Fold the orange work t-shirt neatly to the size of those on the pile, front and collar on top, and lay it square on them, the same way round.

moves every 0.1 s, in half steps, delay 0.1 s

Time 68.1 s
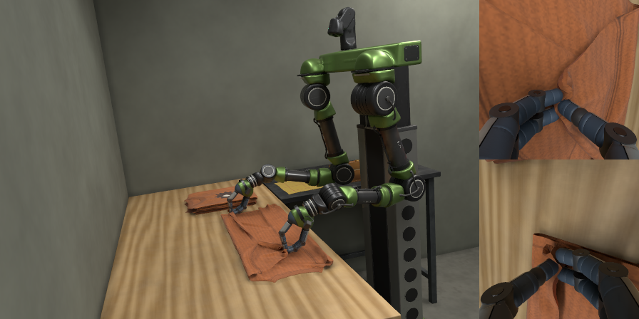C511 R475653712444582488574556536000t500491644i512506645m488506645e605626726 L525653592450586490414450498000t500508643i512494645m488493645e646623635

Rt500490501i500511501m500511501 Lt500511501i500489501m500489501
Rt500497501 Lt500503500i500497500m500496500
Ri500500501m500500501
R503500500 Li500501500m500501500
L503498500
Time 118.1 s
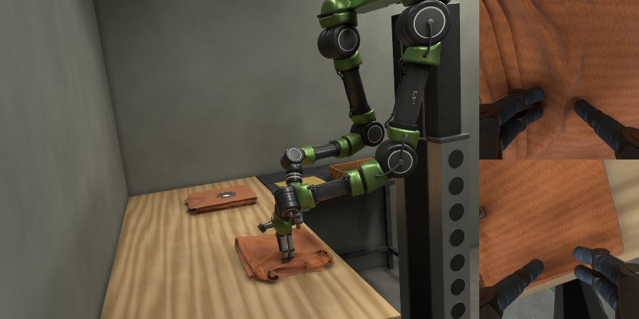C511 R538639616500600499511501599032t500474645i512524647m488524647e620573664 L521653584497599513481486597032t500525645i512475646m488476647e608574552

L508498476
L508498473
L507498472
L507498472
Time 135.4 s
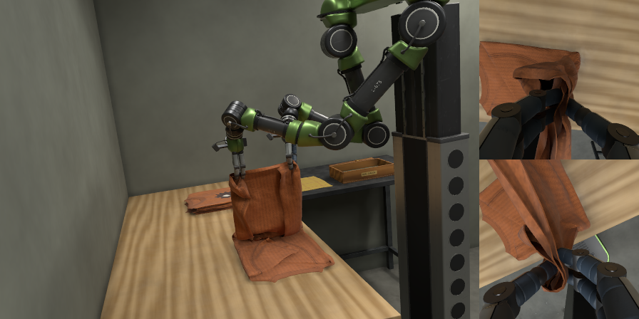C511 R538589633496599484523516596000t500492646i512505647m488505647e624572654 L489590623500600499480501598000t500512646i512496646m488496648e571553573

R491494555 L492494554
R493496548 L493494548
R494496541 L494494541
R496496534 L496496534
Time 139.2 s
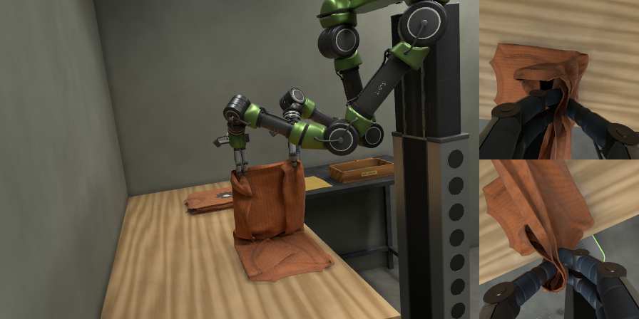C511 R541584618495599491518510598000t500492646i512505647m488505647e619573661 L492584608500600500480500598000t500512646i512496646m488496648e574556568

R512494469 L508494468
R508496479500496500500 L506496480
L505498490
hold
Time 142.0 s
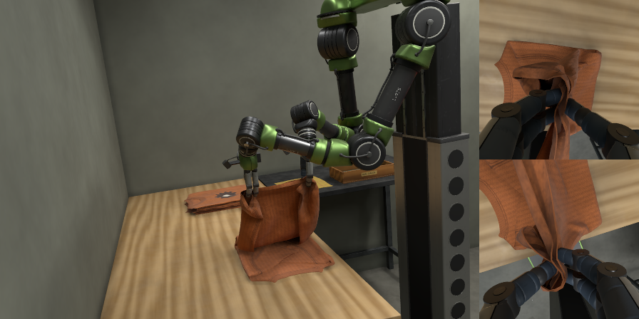C511 R548598596493599512500488599000t500492646i512505647m488504647e605575665 L499599586498599513481487597000t500512646i512496646m488496648e587567554

R521554455516488499500 L521554455514500503500
R523556457514488498500 L523556457514500503500
R523556460514490498500 L523558460514500503500
R523558463516490496500 L521558461514500503500
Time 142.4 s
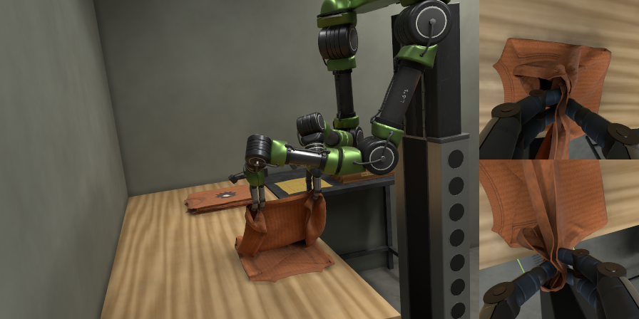C511 R552608588493597522492477597000t500492646i512505647m488504647e600576661 L503608578496597522481478596000t500512646i512496646m488496648e594570550

R518558464514490498500 L520558462514500503500
R517558465514492498500 L518558464514500503500
R514556468513494499500 L514556468514500503500
R512552469514494500500 L511554471514500503500
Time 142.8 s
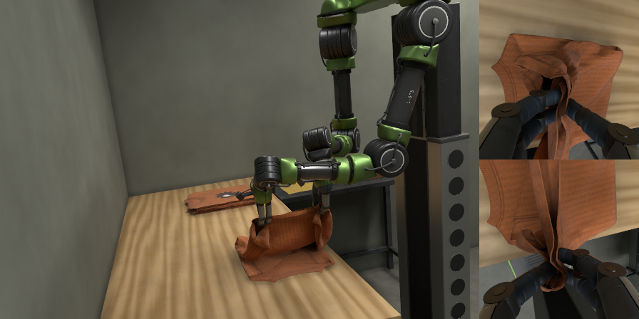C511 R555619582493595531486468594000t500492646i512505647m488504647e596576656 L506619571494595531481469593000t500512646i512496646m488496648e599571547

R508552471514494500500 L508552471515500505500
R507550472515496502500 L507552472517500503500
R505550476514496500500 L504550475515500502500
R505548479513496502500 L504548477514500503500
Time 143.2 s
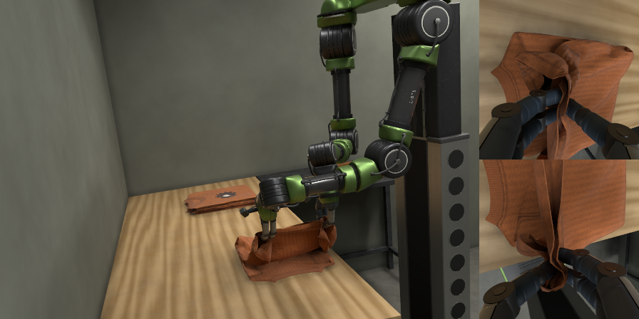C511 R556628576492591540483459590000t500492646i512505647m488504647e593576649 L507629566492591540482459590000t500512646i512496646m488496648e599571544

R501546483513498502500 L501544483511500503500
R498542486510500502500 L499540487510500502500
R492538488510500502500 L492536488508500503500
R485534490507500502500 L485534490508500503500
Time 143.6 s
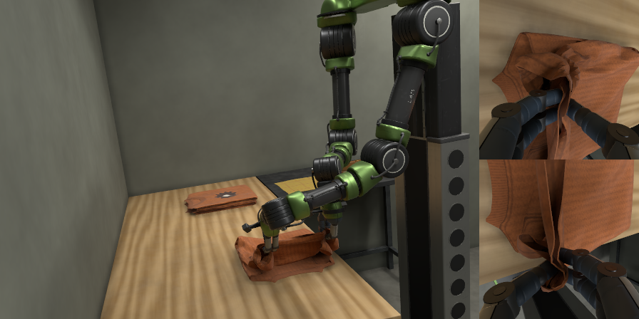C511 R556637573490587548482451585000t500492646i512505647m488504647e591575642 L508637563491588547483452586000t500512646i512496646m488496648e595570541

R481532491 L481534491
R479530492504500502500 L478532491504500502500
R482530492 L481528491
R486526494 L485526492
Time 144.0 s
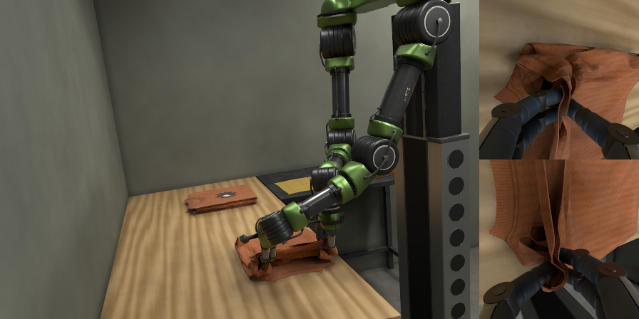C511 R553643571490585551483448583000t500492645i512505647m488504647e588574636 L504644561490585551483448584000t500512646i512496646m488496648e587566538

R489522497 L487522495
R490518498 L490518498
R493514498 L493512498
R494512500 L494508500
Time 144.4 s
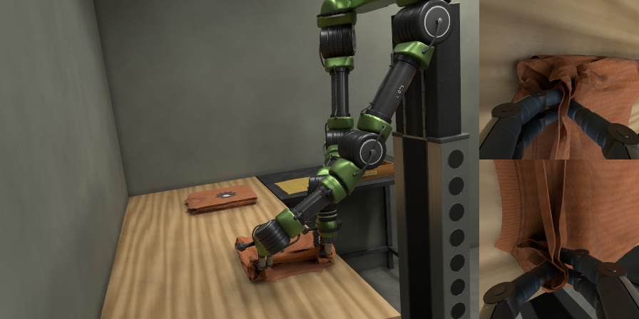C511 R550647570489585552483447583000t500492645i512505647m488504647e587573633 L501648559490585552484447583000t500512646i512496646m488496648e578560535

R497508500 L497506500
R497504500
R500502500
hold
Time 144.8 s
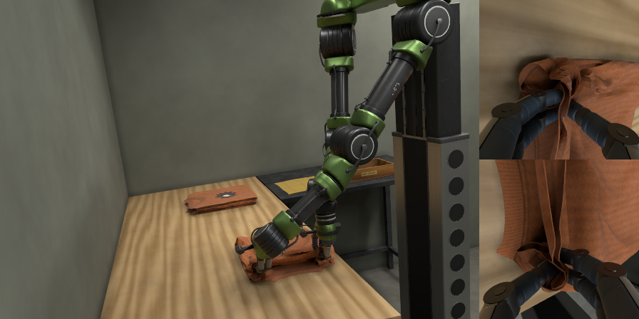C511 R549649570489585552483447583000t500492645i512505647m488504647e586573632 L500650559490585551484448584000t500512646i512496646m488496648e573556534

hold
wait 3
R498500504 L501496504
L500496506
hold
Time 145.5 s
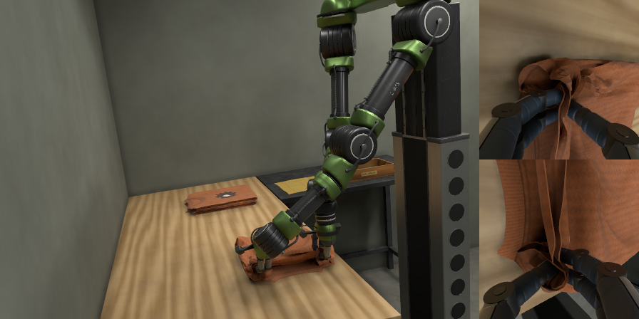C511 R549650569489585552483447583000t500492645i512505647m488504647e586573632 L500650559490585551484448584000t500512646i512496646m488496648e573556534

hold
hold
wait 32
R503494503 L503492503
R501488504497500500500 L504486504499500499500
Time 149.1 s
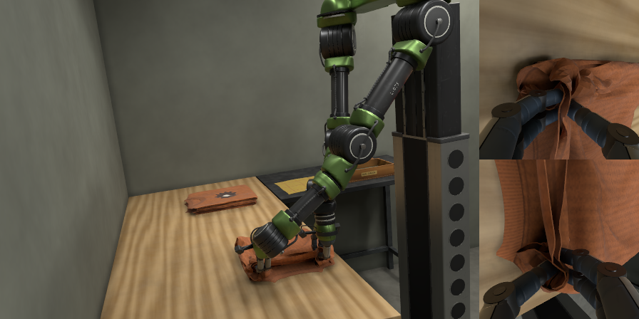C511 R549650570489585552483447583000t500492645i512505647m488504647e586573632 L500650560490585551484448584000t500512646i512496646m488496648e572556534

R503478509493500498500 L504476507496500498500
R502468511490500498500 L504466510490500498500
R504454516487500498500 L504454516487500498500
R504442519486500497500 L502442520485500498500
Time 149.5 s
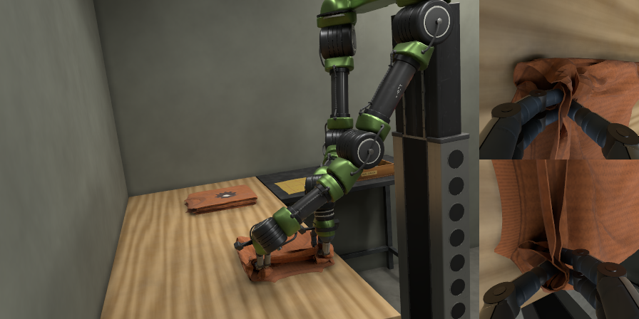C511 R549646571490587549483450585000t500492645i512505647m488504647e587574636 L500647560491587549483450585000t500512646i512496646m488496648e579561537

R501434524483500497500 L502432526483500497500
R499428528480500496500 L502426528480498496500
R499424534480500496500 L499422534480500496500
R499422537479502498500 L497420538479500495500t500465477
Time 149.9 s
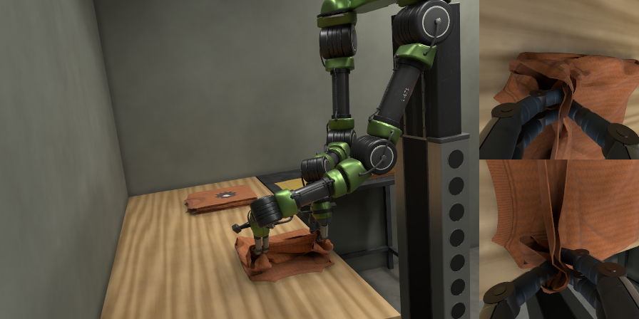C511 R549635574492592539482460590000t500492645i512505647m488504647e590576644 L500636564492592540482460590000t500512646i512496646m488496648e589567542

R499422542479502498500 L496420542479500495500
R497424544479504498500 L497422547477500496500
R495428548480504499500 L495426548479500498500
R494432549480506499500 L493430551480500496500
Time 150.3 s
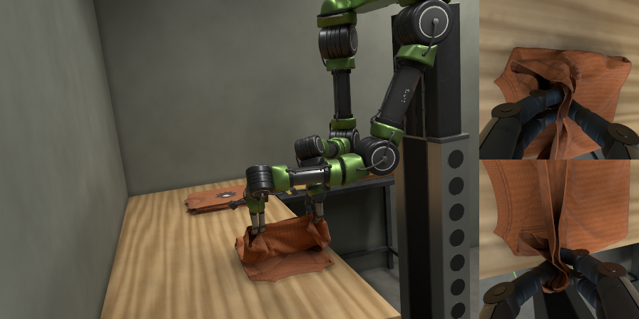C511 R549622581493596527482473595000t500492645i512505647m488504647e595576654 L500622571495596527481473594000t500511645i512496646m488496648e592569547

R492440554483506499500 L492438554483500497500
R491446555483506499500 L491444555483500497500
R491452558485504498500 L491450558485500498500
R491454561485504498500 L489452562486500497500
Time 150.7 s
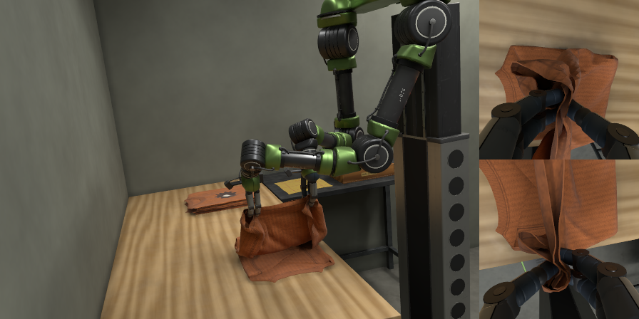C511 R547610590495599515486484598000t500492645i512505647m488504647e601576662 L498611580497599515481484597000t500511645i512496646m488496648e589568551

R489456565486504500500 L489458565486500497500
R489460568487506498500 L489460568486500497500
R489466565489506500500 L489466565487500498500
R491472561492504500500 L489470562490500498500
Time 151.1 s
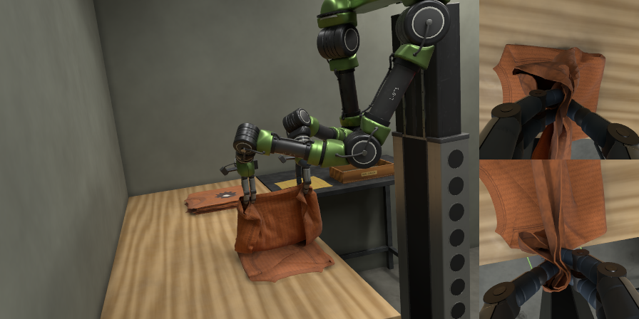C511 R545603601496600505488494599000t500492645i512505647m488504647e609575665 L496603591499600506480494598000t500511645i512496646m488496648e584565557

R491480552493504501500 L491478552493500498500
R493486542494502500500 L494484541494500500500
R496490528497502500500 L496490528
R499492517 L498492518
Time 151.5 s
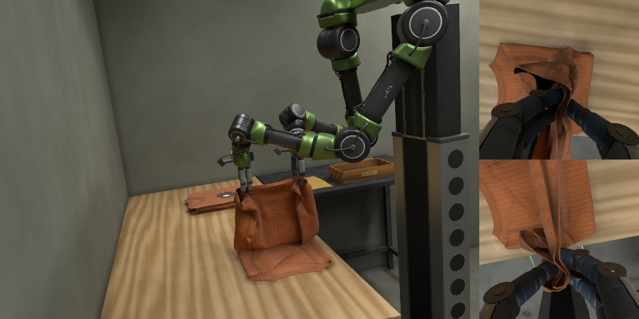C511 R543599611496600500491500600000t500492645i512505647m488504647e615574665 L494599601500600501480500598000t500511645i512496646m488496648e579561562

R501496507500502500500
L501496501500500500500
hold
R503498500
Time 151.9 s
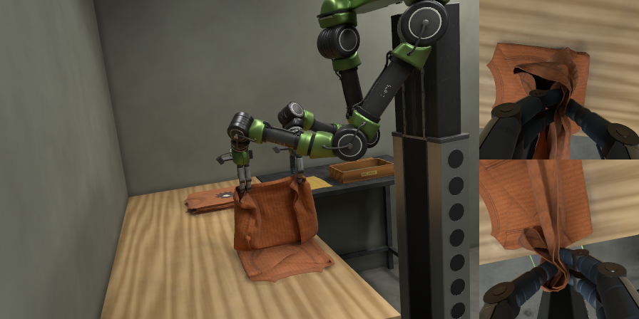C511 R542598613496600499492501600000t500492645i512505647m488504647e616574664 L493598603500600500480500598000t500511645i512496646m488496648e578560564

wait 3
R503500497 L503500497
hold
R503498497
R503498497
hold
hold
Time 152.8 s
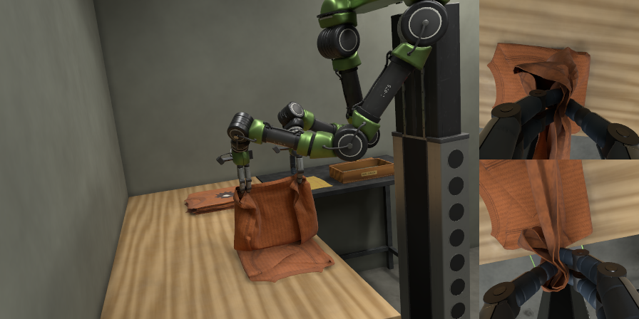C511 R542598613496600499492501600000t500492645i512505647m488504647e616574664 L493598603500600500480500598000t500511645i512496646m488496648e578560564

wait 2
B500498500
B499490500
L501498499 B498480500
B497469500
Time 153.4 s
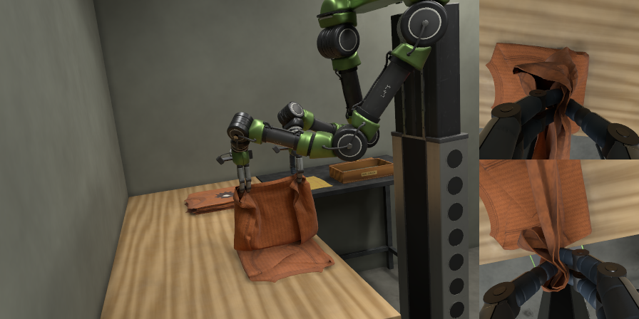C511 R542598614496600500492500600000t500492645i512505647m488504647e616574666 L493598604500600500480500598000t500511645i512496646m488496648e578560565

B496460500
B495452500
B494446500
B494442500
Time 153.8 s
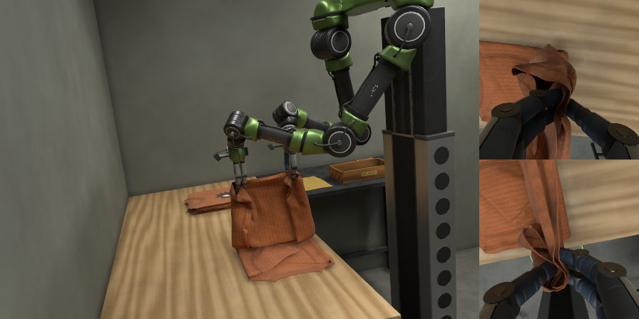C511 R538598633496600499492500600000t500492645i512505647m488504647e612574682 L489598623500600500480500598000t500511645i512496646m488496648e575560581

B494440500
B494441500
B495443500
B495446500
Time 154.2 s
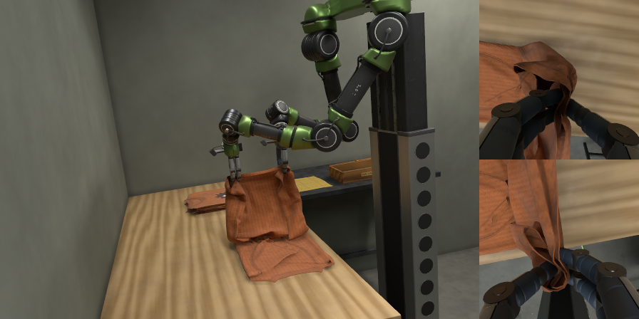C511 R533598659496600499492501600000t500492645i512505647m488504647e607574707 L484598649500600500480500598000t500511645i512496646m488496648e570560606

B495452500
B496460500
B497469500
L504498493 B498478500
